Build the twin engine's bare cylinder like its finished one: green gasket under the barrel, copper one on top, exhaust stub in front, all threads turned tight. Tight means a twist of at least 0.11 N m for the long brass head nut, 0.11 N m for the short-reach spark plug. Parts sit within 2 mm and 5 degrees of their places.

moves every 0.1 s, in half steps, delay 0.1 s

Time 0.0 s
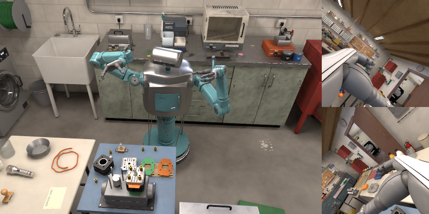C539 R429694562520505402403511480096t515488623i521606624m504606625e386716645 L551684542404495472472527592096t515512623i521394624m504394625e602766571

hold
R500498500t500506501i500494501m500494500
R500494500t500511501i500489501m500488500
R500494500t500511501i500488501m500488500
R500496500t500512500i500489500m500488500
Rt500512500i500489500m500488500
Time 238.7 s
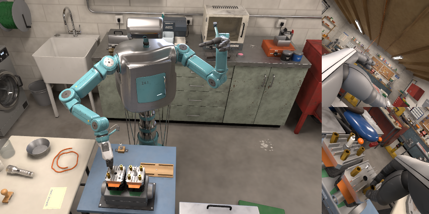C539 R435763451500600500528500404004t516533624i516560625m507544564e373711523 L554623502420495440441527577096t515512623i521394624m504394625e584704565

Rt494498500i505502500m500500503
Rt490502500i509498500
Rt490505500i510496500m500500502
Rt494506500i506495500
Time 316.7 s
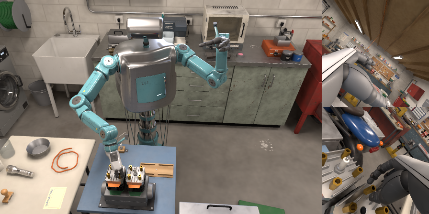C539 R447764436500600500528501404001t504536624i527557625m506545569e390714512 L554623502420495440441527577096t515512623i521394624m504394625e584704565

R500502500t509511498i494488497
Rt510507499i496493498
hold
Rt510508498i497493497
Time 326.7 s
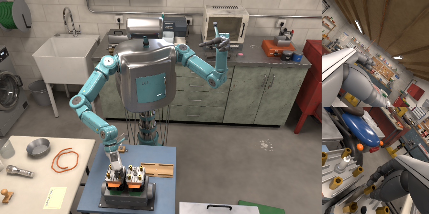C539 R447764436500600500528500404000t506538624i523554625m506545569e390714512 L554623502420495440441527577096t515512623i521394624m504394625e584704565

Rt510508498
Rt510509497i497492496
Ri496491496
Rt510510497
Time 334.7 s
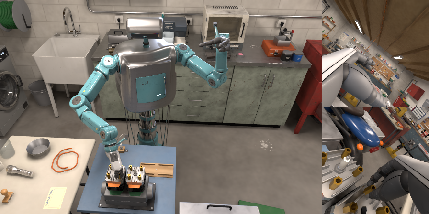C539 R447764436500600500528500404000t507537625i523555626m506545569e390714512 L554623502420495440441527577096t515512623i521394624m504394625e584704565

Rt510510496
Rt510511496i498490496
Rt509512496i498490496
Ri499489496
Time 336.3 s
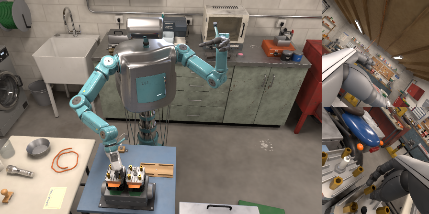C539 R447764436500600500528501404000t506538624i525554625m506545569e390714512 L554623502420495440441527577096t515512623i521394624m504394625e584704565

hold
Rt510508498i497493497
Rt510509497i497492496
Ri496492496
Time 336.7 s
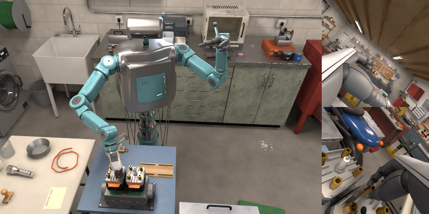C539 R447764436500600500528500404000t508536625i523555625m506545569e390714512 L554623502420495440441527577096t515512623i521394624m504394625e584704565

Rt510510496i496491496
Rt510511496i497490496
hold
Rt507513496
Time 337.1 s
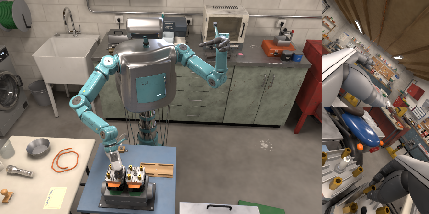C539 R447764436500600500528500404002t513534625i518557625m506545569e390714512 L554623502420495440441527577096t515512623i521394624m504394625e584704565

Rt503500500i498501500
Rt502497500i498504500
Rt502496500i499505500
Rt497498499i502503499
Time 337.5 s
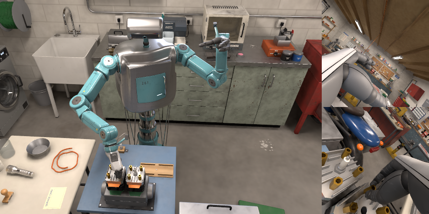C539 R447764436500600500528501404006t516532625i516560625m506545569e390714512 L554623502420495440441527577096t515512623i521394624m504394625e584704565

Rt492500500i507500500
Rt488504500i510497500
Rt490506500i509495500
Rt497507499i504493499
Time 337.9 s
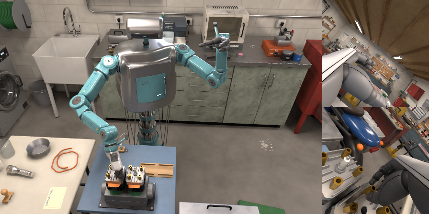C539 R447764436500600500528501404005t506532625i524560625m506545569e390714512 L554623502420495440441527577096t515512623i521394624m504394625e584704565

Rt504509499i498491498
Rt509511498i495489497
Rt511508499
Ri496493498
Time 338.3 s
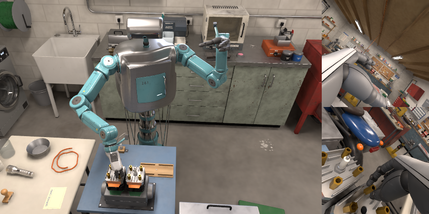C539 R447764436500600500528501404000t506538624i525554625m506545569e390714512 L554623502420495440441527577096t515512623i521394624m504394625e584704565

hold
Rt509509498i496492497
Rt509510497
Rt510511496i497491496
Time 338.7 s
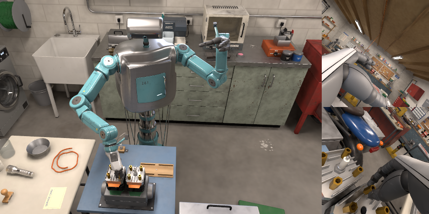C539 R447764436500600500528500404000t509536625i522556626m506545569e390714512 L554623502420495440441527577096t515512623i521394624m504394625e584704565

Ri497490496
hold
Rt508513496
Rt503501499i498501499
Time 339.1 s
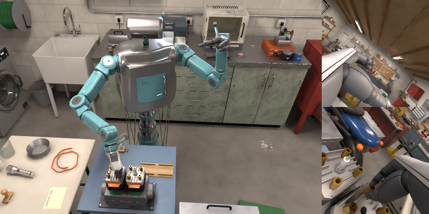C539 R447764436500600500528500404002t513534625i517557626m506545569e390714512 L554623502420495440441527577096t515512623i521394624m504394625e584704565

Rt503498499i499503499
Rt502496499i499505499
Rt500497500i501503500
Rt494499500i505501500
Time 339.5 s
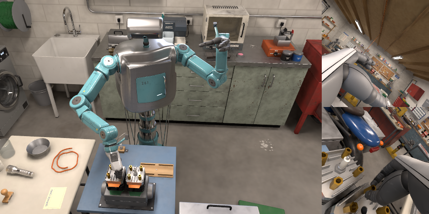C539 R447765436500600500528501404007t516531624i516561625m506545569e390714512 L554623502420495440441527577096t515512623i521394624m504394625e584704565

Rt489503500i509498500
Rt488506500i510495500
Rt494507500i506494500
Rt501508499i500492499
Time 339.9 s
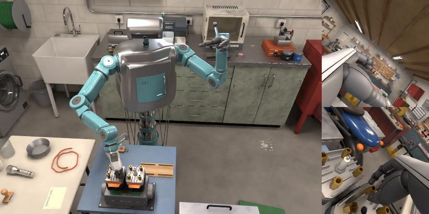C539 R447764436500600500528501404003t504534625i526559625m506545569e390714512 L554623502420495440441527577096t515512623i521394624m504394625e584704565

Rt508510498i496489497
Rt510511498i495489497
Rt510507499i496493498
Rt510507499
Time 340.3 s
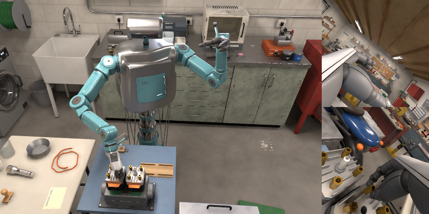C539 R447764436500600500528501404000t506538624i525553625m506545569e390714512 L554623502420495440441527577096t515512623i521394624m504394625e584704565

Rt510508498i496493496
Rt510509497
Ri496492496
Rt510511496
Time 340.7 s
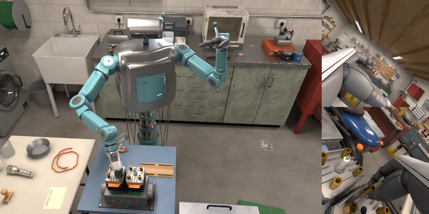C539 R447764436500600500528501404000t510535625i521556625m506545569e390714512 L554623502420495440441527577096t515512623i521394624m504394625e584704565

Ri497490496
Rt508513496
hold
Rt502499499i499502500
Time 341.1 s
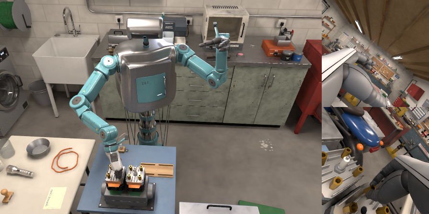C539 R447764436500600500528501404003t515534625i516558625m506545569e390714512 L554623502420495440441527577096t515512623i521394624m504394625e584704565

Rt502496499i500505500
Rt501496500
Rt496498500i503502500
Rt491501500i508499500
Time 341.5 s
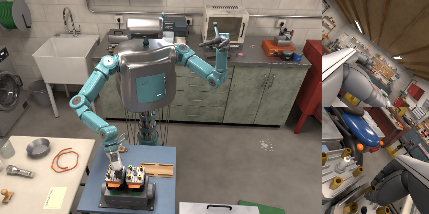C539 R447764436500600500528501404008t516530624i516562625m506545569e390714512 L554623502420495440441527577096t515512623i521394624m504394625e584704565

Rt488505500i510496500
Rt491506500i508494500
Rt498507499i502493499
Rt505510499i497491498
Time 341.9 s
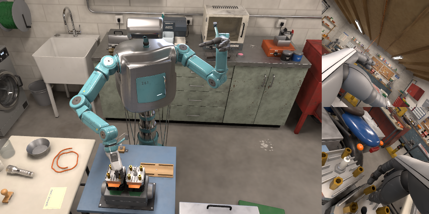C539 R447764436500600500528501404002t504535624i527557625m506545569e390714512 L554623502420495440441527577096t515512623i521394624m504394625e584704565

Rt509511498i495489496
Rt510508499i496493498
Rt510507499
Ri497493497
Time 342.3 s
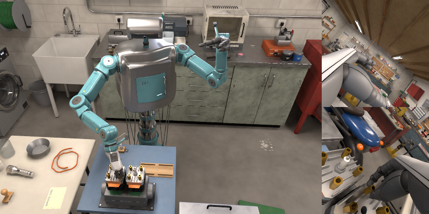C539 R447764436500600500528501404000t507538624i524554625m506545569e390714512 L554623502420495440441527577096t515512623i521394624m504394625e584704565

R500502500t510509497i497492496
Ri496492496
Rt510510496i496491496
Ri497490496
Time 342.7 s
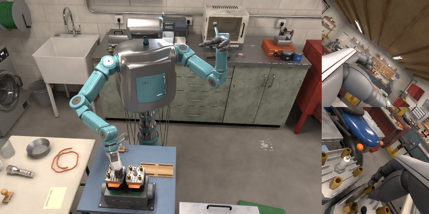C539 R447764436500600500528500404000t510535625i520557625m506545569e390714512 L554623502420495440441527577096t515512623i521394624m504394625e584704565

Rt508512496i498489496
Rt508513496
Rt504500500i499501500
Rt502497500i499503500
